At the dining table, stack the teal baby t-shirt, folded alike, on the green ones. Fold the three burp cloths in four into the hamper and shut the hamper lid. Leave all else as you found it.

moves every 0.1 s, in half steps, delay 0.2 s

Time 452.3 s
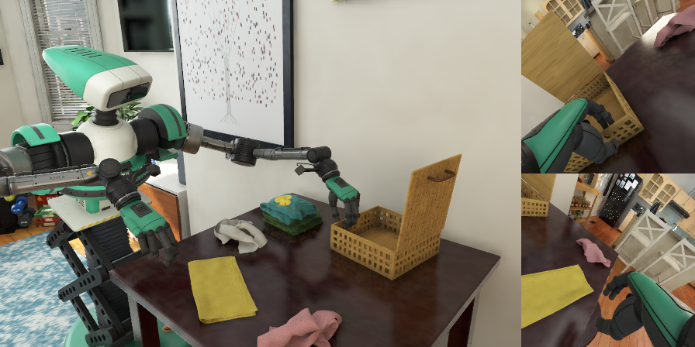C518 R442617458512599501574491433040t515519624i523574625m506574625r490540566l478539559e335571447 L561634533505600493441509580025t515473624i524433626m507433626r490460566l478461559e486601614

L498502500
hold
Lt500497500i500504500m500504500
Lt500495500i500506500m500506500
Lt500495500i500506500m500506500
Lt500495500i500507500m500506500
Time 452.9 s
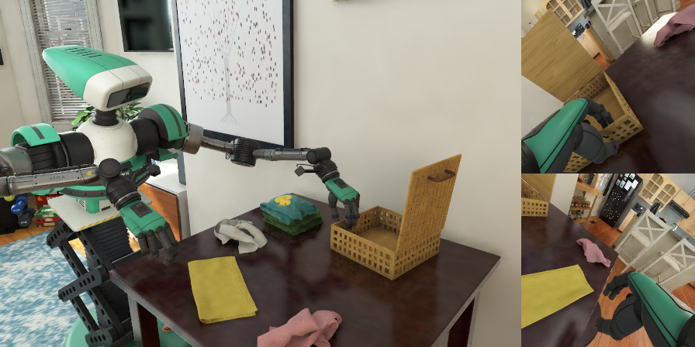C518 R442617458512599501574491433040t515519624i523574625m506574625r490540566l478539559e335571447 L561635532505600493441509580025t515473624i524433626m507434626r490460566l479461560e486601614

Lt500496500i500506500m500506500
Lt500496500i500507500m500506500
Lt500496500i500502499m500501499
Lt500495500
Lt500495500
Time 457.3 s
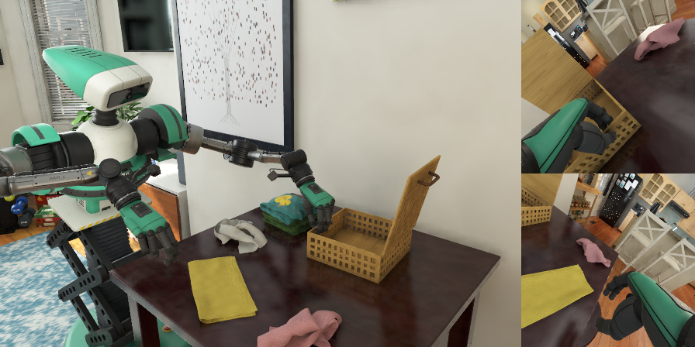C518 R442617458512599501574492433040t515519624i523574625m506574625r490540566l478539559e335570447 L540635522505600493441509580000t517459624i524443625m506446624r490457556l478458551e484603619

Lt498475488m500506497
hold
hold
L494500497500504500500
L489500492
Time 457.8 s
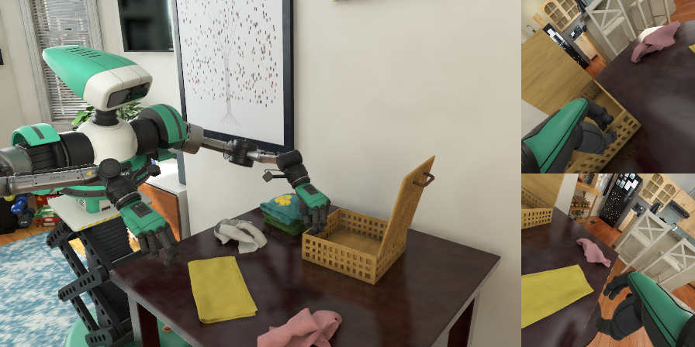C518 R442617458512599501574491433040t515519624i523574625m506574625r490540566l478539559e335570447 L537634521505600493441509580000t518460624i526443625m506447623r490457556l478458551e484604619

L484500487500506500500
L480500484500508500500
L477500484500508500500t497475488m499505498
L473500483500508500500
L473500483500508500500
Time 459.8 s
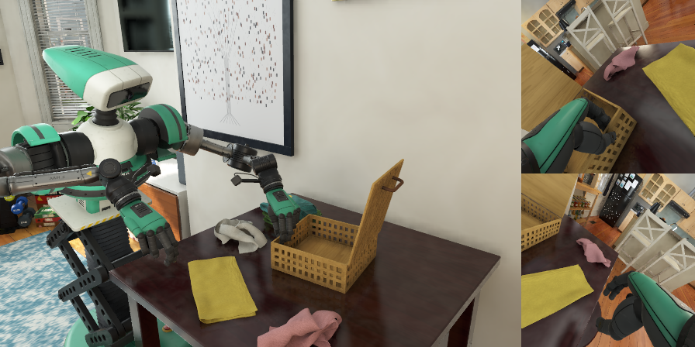C518 R442617458512599501574492433040t515519624i523574625m506574625r490540566l478539559e335570447 L513634510504600492455509589000t516459624i521442626m506447623r490457556l478458551e483607616

L480500500
L484500501500500500500
Lt496476489i502521491
hold
hold
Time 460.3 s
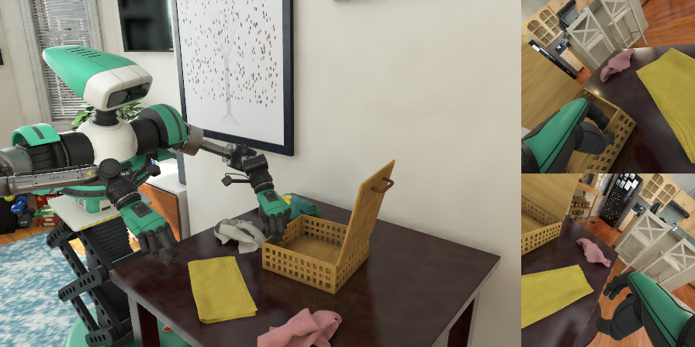C518 R442617458512599501574492433040t515519624i523574625m506574625r490540566l478539559e335570447 L506635510504600492454509589000t514459624i517442625m505447624r490457556l478458551e483608618

hold
L498500498
L495500495500500500500
L492500490500498500500
L490500486500498500500e506496487
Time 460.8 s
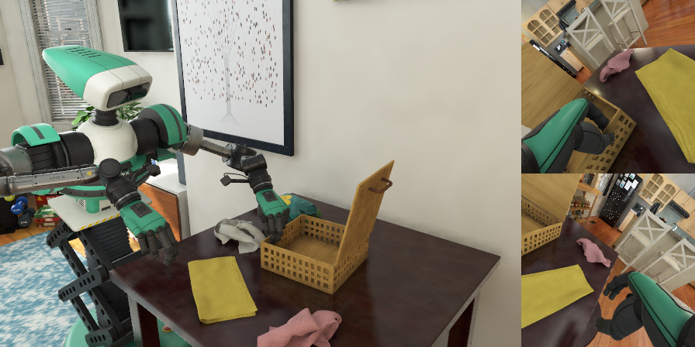C518 R442617458512599501574491433040t515519624i523574625m506574625r490540566l478539559e335570447 L506634510504600492454509589000t513460624i516443625m505447624r490457556l478458551e483608617

L490500486500498500500
L490498486
L488498486500498500500t496476488
L490500488
L492500490
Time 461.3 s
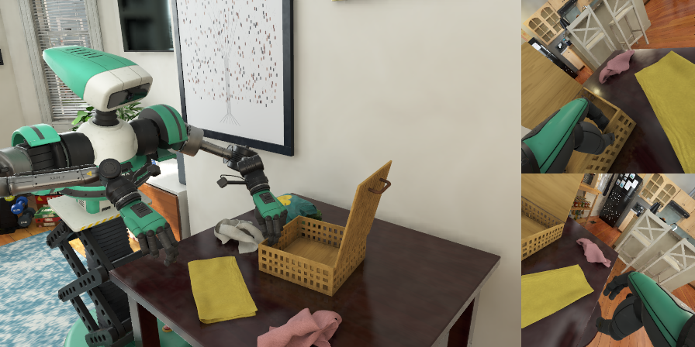C518 R442617458512599501574492433040t515519624i523574625m506574625r490540566l478539559e335571447 L504634506504600493452508587000t513460624i516443625m505447624r490457556l478458551e483608614

L493498493500500500500
hold
hold
hold
L500502500
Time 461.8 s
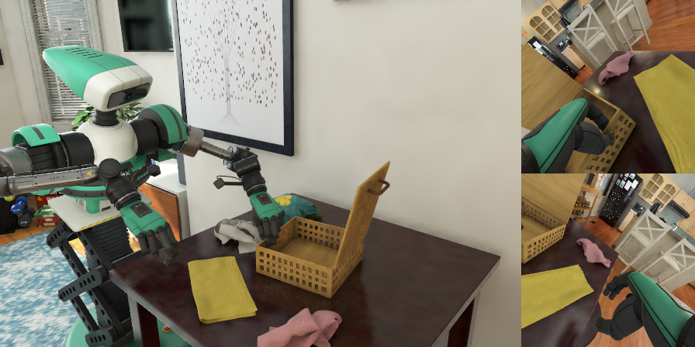C518 R442617458512599501574491433040t515519624i523574625m506574625r490540566l478539559e335571447 L502634504504600493451508587000t512460624i516443625m505447624r490457556l478458551e484609611

hold
L500504500
hold
hold
hold
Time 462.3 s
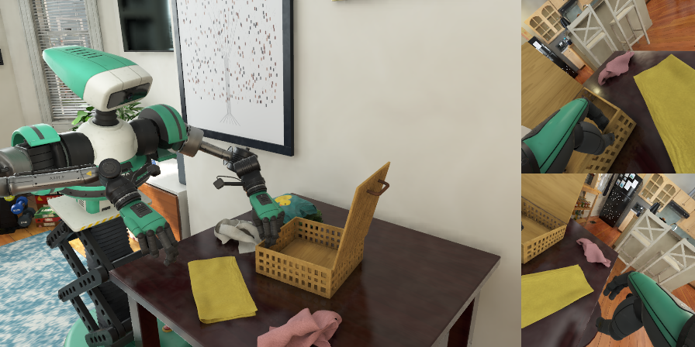C518 R442617458512599501574491433040t515519624i523574625m506574625r490540566l478539559e335571447 L502634504504600493451508587000t512460624i516443625m505447624r490457556l478458551e483609611

L500502500t497487495i503513495m500502499
Lt501500500i500500501m500501500
Lt500501500i499499500m500499500
Lt499501500i499498500m500498500
Lt499501499i499498499m500497499
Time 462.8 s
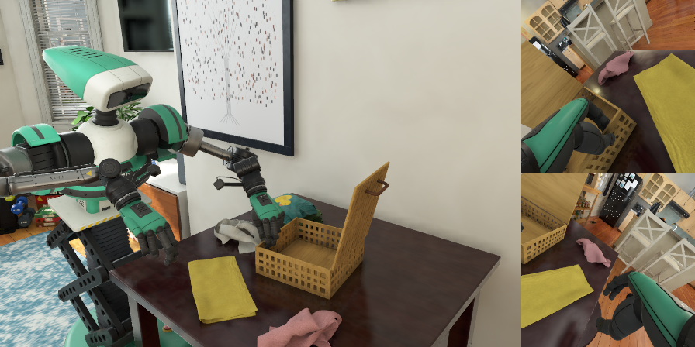C518 R442617458512599501574491433040t515519624i523574625m506574625r490540566l478539559e335571447 L502635504504600493451508587002t513461624i517442626m505446624r490457556l478458551e483609612

Lt499502499i499497499m500497500
Lt501510500i500491500m501491501r500502504l500501501
Lt501516500i502486500m501485501r500501503l501502505
Lt502513501i504488501r500502507l500502504
Lt501507500i506495500l501501506
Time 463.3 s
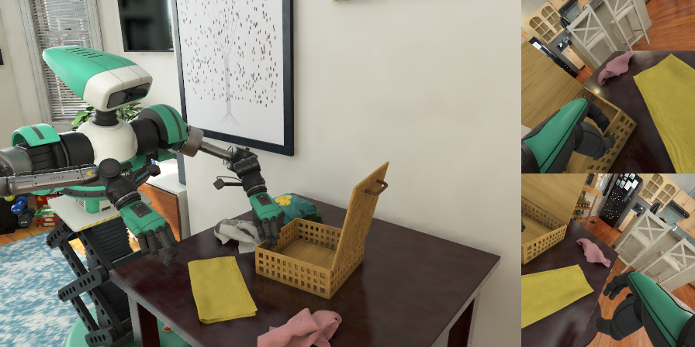C518 R442617458512599501574491433040t515519624i523574625m506574625r490540566l478539559e335571447 L502635504504600493451508587011t513466624i516438625m505441624r490458557l478458551e483609611

Li504500500r500500504
Li503501500m501499501r500500502l501501503
Li501501500r500500502
Ll500500501
hold
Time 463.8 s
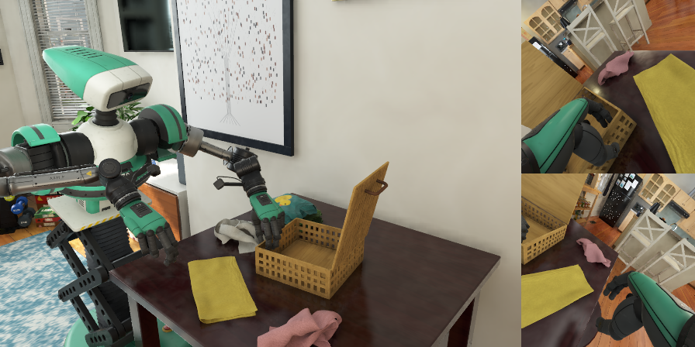C518 R442617458512599501574491433040t515519624i523574625m506574625r490540566l478539559e335571447 L502635504504600493451508587035t514478624i523428625m506428625r490460565l479461559e483609611

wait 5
R502504511t500502500 L500492502t501498500i500501500m500502499
R504506523498498500500t500507499i500498500m500497499r500500499 L500482502t501493499i500503500m500504499r500500499l500500499
R506510536498496502500t500503500m500498500r500501500 L500476500t501498500i500501500m500502500r500501500l501500500
R506514544498496502500t500503500 L500470500t501493499i500504499m499504499r500500499l500500499
R509516550498496502500t501508498i500496499m500496499r500500498l500500498 L500468500t500502501i500499500m500499500r500500501l500500501
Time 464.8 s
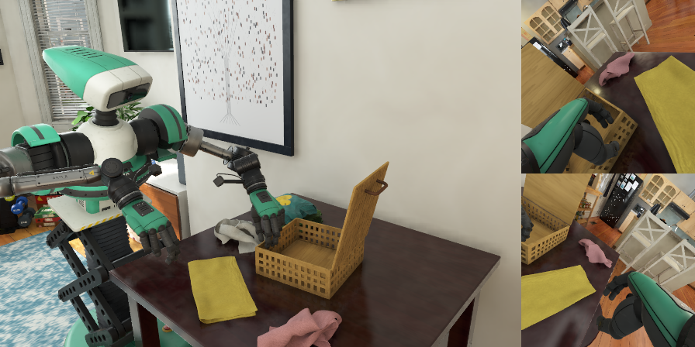C518 R442617461512599500575491434035t515523624i523573625m506573625r490540566l478539559e336571447 L502632504504600493451508587029t515475624i523430625m507431625r490460565l478461559e484609611

R508518556497494504500t500501500i500499500m500499500r500499500l501500500 L500470500
R508518556497494504500t500497500r500500501 L500474500498500500500
R508520556498494502500l500500501e538494501 L500478502496502499500
R507522560498494502500e540494501 L499484508494508501500
R505522562498494502500t500498501e546498504 L496486511492510501500t500501500
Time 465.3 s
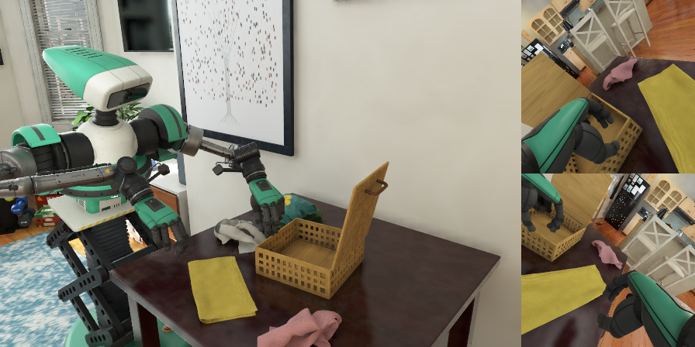C518 R444621476510599499578491438032t515525624i523572625m506571625r490540566l479539559e345571447 L502624504504600492451509587031t515476625i523430625m507430625r490460566l478461560e485606610

R505526564498494502500e548502505 L493490517492512501500
R505528564498494502500e552504507 L492490521492512501500
R505526562498492502500e553504511 L490490525490512500500
R506528560498492502500 L487490526489510502500
R505530554498494502500 L485494526489512502500
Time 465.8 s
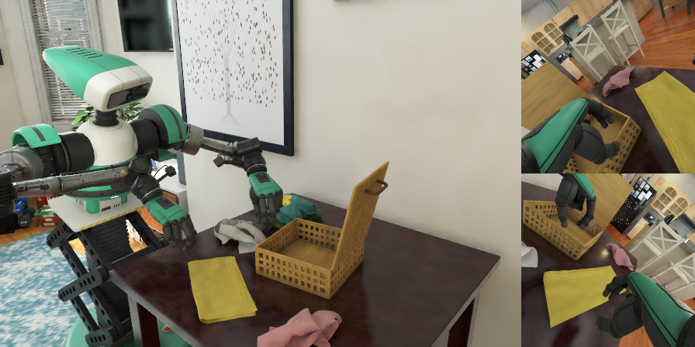C518 R446627491509600497581491442034t515522625i523572625m506571625r490540566l478539559e358572448 L501620507503599485459515590032t515477625i523429625m507430625r490460566l478461560e485605617

R504530545498494502500 L483496525490512500500
R504530533498494502500 L481500525489512502500
R504532523 L479504525489516502500
R503534517500498500500 L476512522487520504500
R504532513e513508506 L472518521485522505500
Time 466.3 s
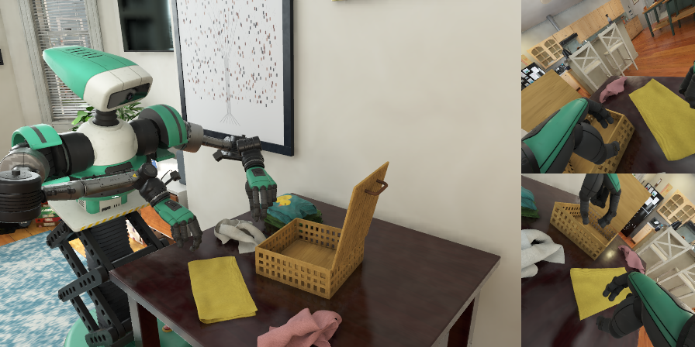C518 R447635505508600495585491448034t515522625i523572625m506571625r490540566l478539559e371575452 L496618514499597474471525592032t515477625i523429625m507430625r490460566l478461560e482602629

R503532509e511506506 L470522521487522506500
R501530506 L470524519487520506500
R501526504 L475522514489516504500
R502518502 L482518511493512503500
R500510500 L489512506
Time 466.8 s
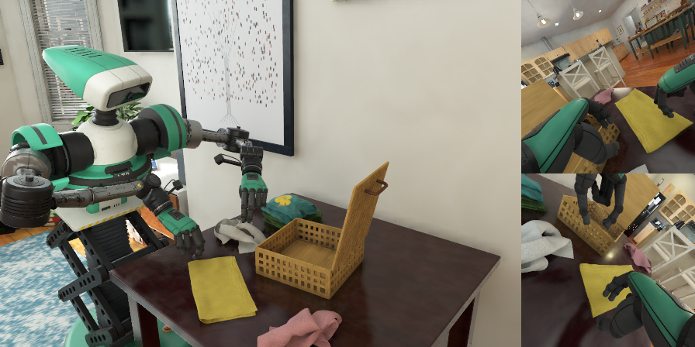C518 R448643508508600495585491448034t515522625i523572625m506571625r490540566l478539559e374579453 L488623519489592463487536593032t515477625i523429625m507430625r490460566l478461560e477596641

hold
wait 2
R500504502
R500506502
R499510504
R497512506
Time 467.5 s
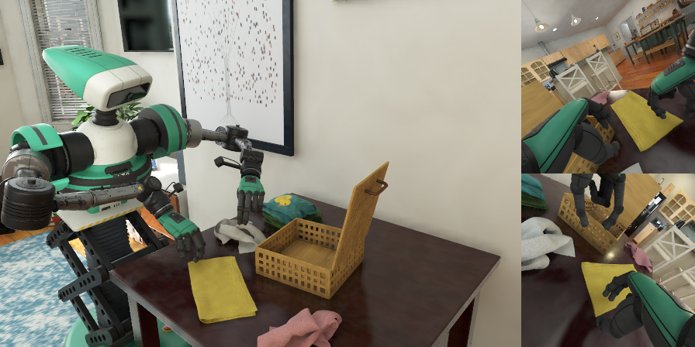C518 R448645508508600496585491448034t515522625i523572625m506571625r490540566l478539559e375581454 L486624520487591462491537592032t515477625i523429625m507430625r490460566l478461560e476595643

R497512506500498500500
R499512506
R499510506
R499506504
hold
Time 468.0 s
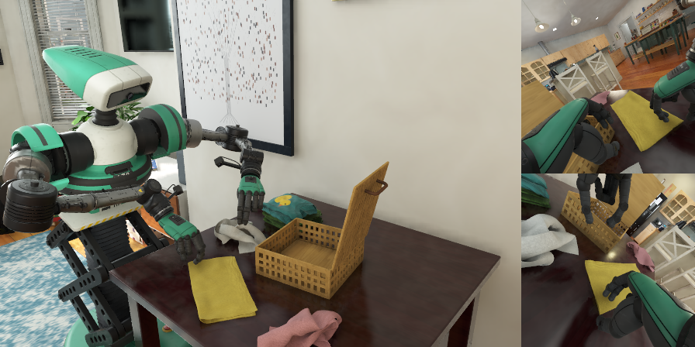C518 R447647509508600496586491449034t515522625i523572625m506571625r490540566l478539559e376582454 L486624520487591462491537592032t515477625i523429625m507430625r490460566l478461560e476595643

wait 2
R500504500
R500508500
R500510500
R500508500
R500510500
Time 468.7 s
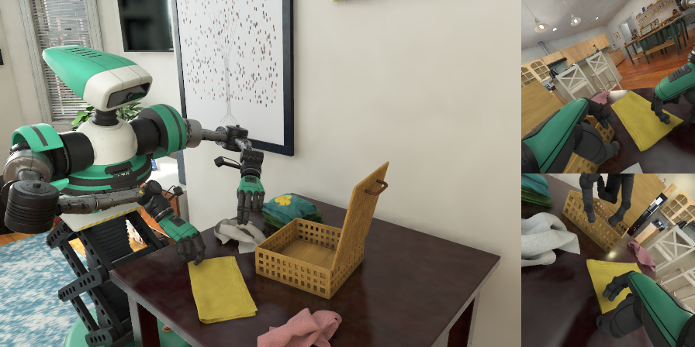C518 R447648510508600496586491449034t515522625i523572625m506571625r490540566l478539559e376583454 L486624520487591462491537592032t515477625i523429625m507430625r490460566l478461560e476595643

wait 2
R500508498t501502500i500498500m500498500
Rt501504499i500499500m500499500r500500499
R503508496t501509498i500497499m500497499r500500497l501500498
R505506497t501515497i500495499m500495498l501500497
R505506497r500500497
Rt501510498i499495499m500495499r500500497l501500497
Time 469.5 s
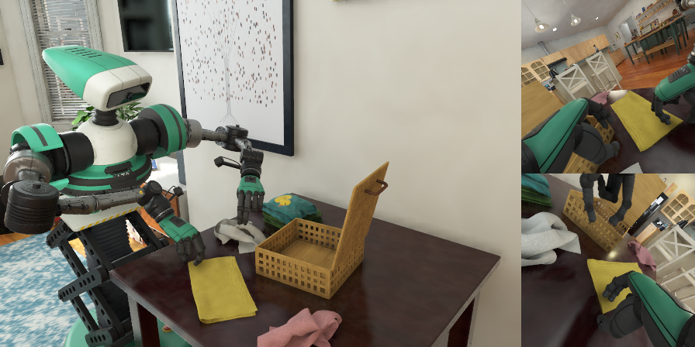C518 R447649510507600496586492449030t515525624i523570625m506570625r490540565l479539559e376583454 L486624520487591462491537592032t515477625i523429625m507430625r490460566l478461560e476595643

R502502498t501508498i499495499m499495499r500500497 L500500500498500500500
R502504498t501507498i499495499m499495499r500500497l500500498
R504506499i500496500m500496500r500500497l500500498
R505508497t500503500i500496500m500497500l500500498
R503508496t500503500m500497500r499501497l500501498
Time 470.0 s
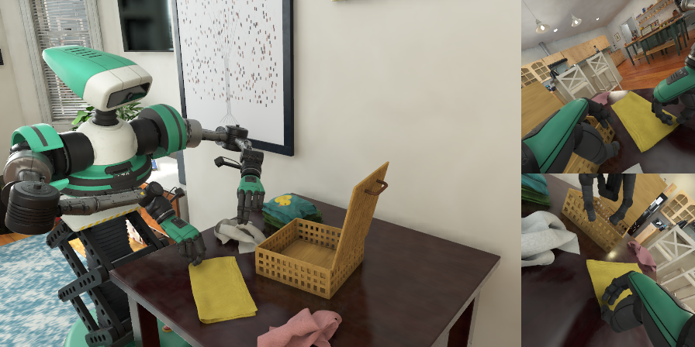C518 R448649509508600496586491449006t516541621i523563624m506562623r491540561l479539555e376584455 L486624520487591461491538592032t515477625i523429625m507430625r490460566l478461560e476595644

R502510498500500502500t500503500i500497500m500497500
R502510498t500504499i500497500m500497500l500501499
Rt500504499i500497500m500497500r500501499l500501499 L500504500
R503508496t500504499i500497500
Rt500505498m500497499r500502499l500501499
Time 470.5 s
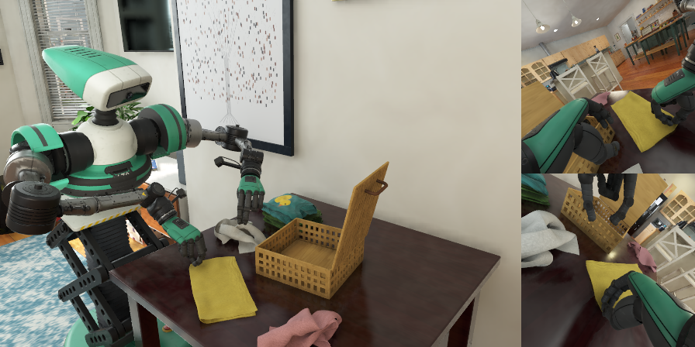C518 R450650509508600495586491449000t517545620i522557623m506556623r490541557l479540552e377584455 L486624520487591461491538592032t515477625i523429625m507430625r490460566l478461560e476595644

R502510498i500497499
R500508498t500506498
R500508498m500498500 L500502500
hold
Ri500497500
Rt500506498m500498499
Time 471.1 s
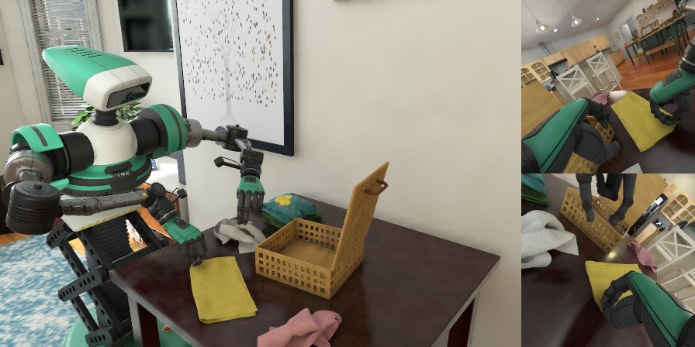C518 R450650508508600495586491449000t516546621i523555623m506553622r490543556l478542551e377584455 L486624520487591461491538592032t515477625i523429625m507430625r490460566l478461560e476594644

hold
Rt500507498i499496499m500498499
hold
R500502500500500500500m500497499
R500502500502502498500t500508497
R500500500505502497500i499495498
R498492500507502495500
R498486500507504495500
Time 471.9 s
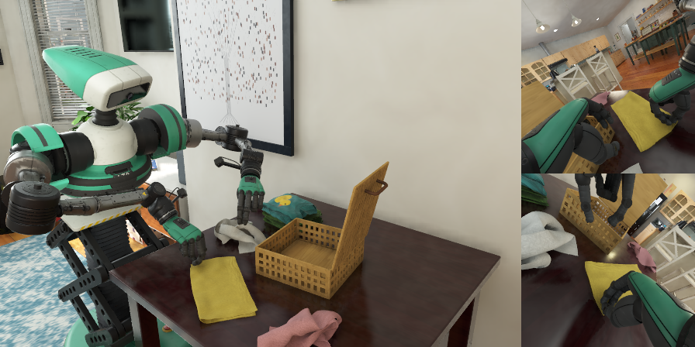C518 R450649508508600496585491449000t516546621i523555624m506552623r490543556l478542551e376584455 L486624520487591461491538592032t515477625i523429625m507430625r490460566l478461560e476594644

R498482498507506493500
R498480498510506492500t499493503i501502501m500502502r500497510l501497509
Rt499496503i501499501m500499502
R498498500i501498501
R500502502500500498500t499501501i500496501m500497501
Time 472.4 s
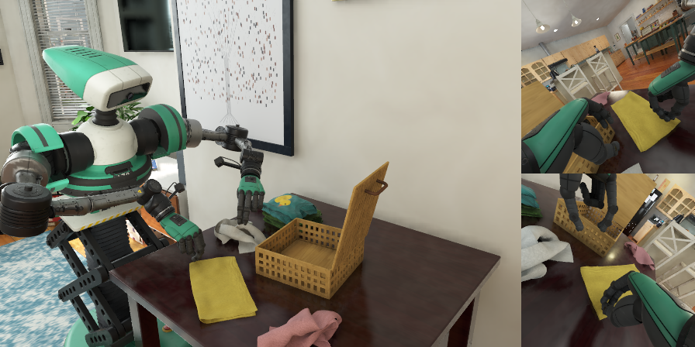C518 R450645508514599503583490445000t516545622i523555624m506553623r490542558l478541553e372584453 L486624520487591461491538592032t515477625i523429625m507430625r490460566l478461560e476594644

Ri500495500
Rt500507498i499497499m500497499l500500499
Rt500509497i499496498m500496498r500500497l501500497
Rt500504499i499499499m500498499
Rt500504499m500498499r500500497
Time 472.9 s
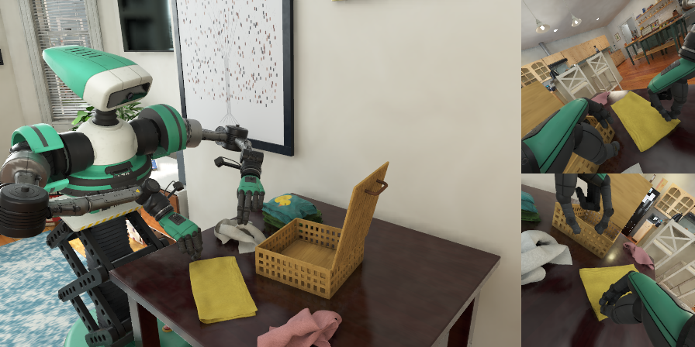C518 R450644508515599504582489444000t515542625i524552626m506551626r490540566l479539559e372584452 L486624520487591461491538592032t515477625i523429625m507430625r490460566l478461560e476594644

Rr500501498l500501499
Rl500501499
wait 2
R500502498500504500500
R503502496500506502500t500497500i501504501m500504500r500500501l500500501
R503502496502510502500t500485500i502516501m500514500r500500502l500500502
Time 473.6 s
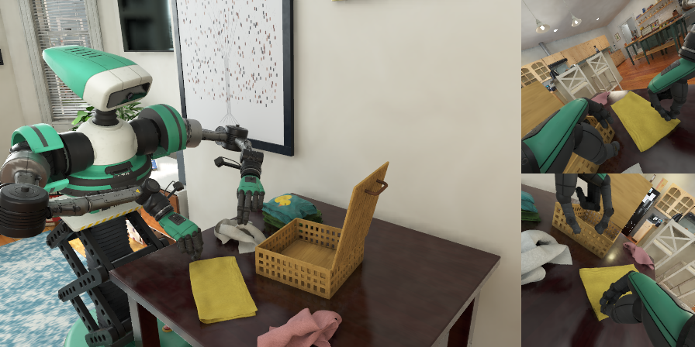C518 R450644508515599503582489444000t515543625i523553625m507551626r490541562l479540556e372584452 L486624520487591461491538592032t515477625i523429625m507430625r490460566l478461560e476594644

R503500494502514502500t500480500i501517500m500518500l500499503
R503500492502516502500t500479500i499517499m500519500r500500502
R504502491501516504500r500500502
R504502491501516504500l500500501
R505500493501516504500r500500501
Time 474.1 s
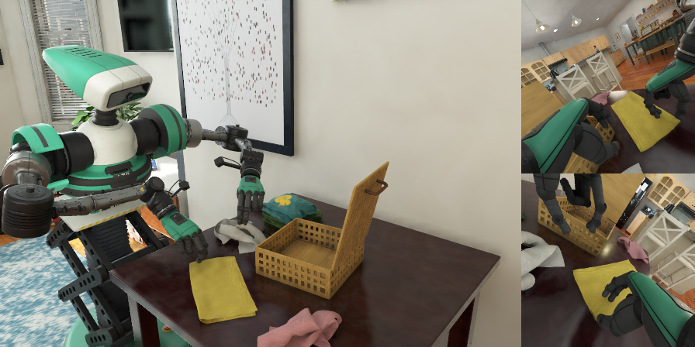C518 R451644506513599503575492434035t515522625i524572626m507572626r490541564l479539559e374585454 L486624520487591461491538592032t515477625i523429625m507430625r490460566l478461560e476594644

R505500493501518504500
R506502491502518502500
R506502491500516502500
R504500491499516504500e515492507
R503500492501516504500
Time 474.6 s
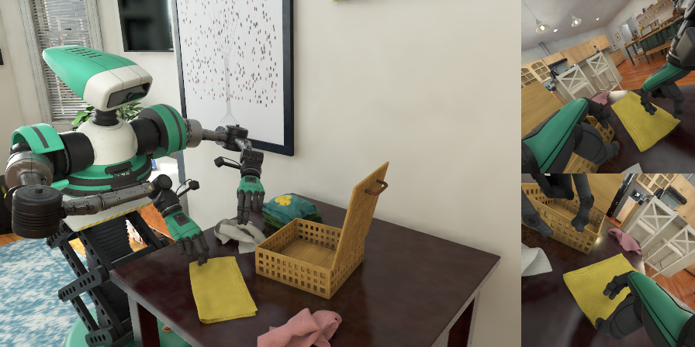C518 R452644504510599503565495424042t515518625i523575625m507575626r490541566l479539560e377586456 L486624520487591461491538592032t515477625i523429625m507430625r490460566l478461560e476594644

R503502492502514502500
R503502494502512502500
R503502496500508502500
R502502498
hold
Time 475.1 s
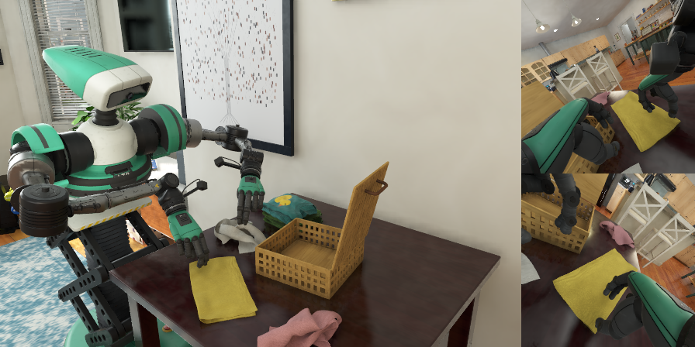C518 R453644502507600502553498415042t515518625i523575625m507575626r490541566l479539560e381586457 L486624520487591461491538592032t515477625i523429625m507430625r490460566l478461560e476594644

hold
R500504500
R500506500
R500510498
R502512498502502500500
R502512498
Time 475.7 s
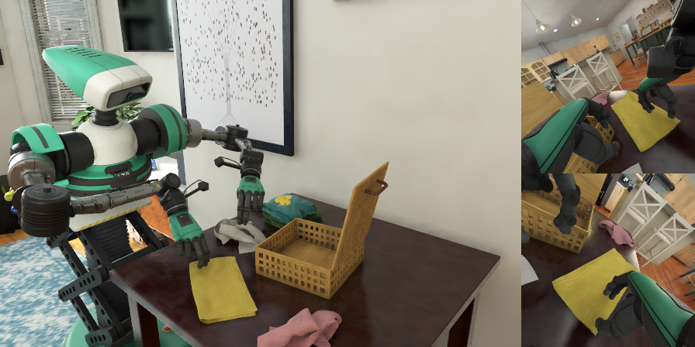C518 R454644502507600502553498415042t515518625i523575625m507575626r490541566l479539560e381587458 L486624520487591461491538592032t515477625i523429625m507430625r490460566l478461560e476594644

R502512498
R502510498
R502508498
hold
hold
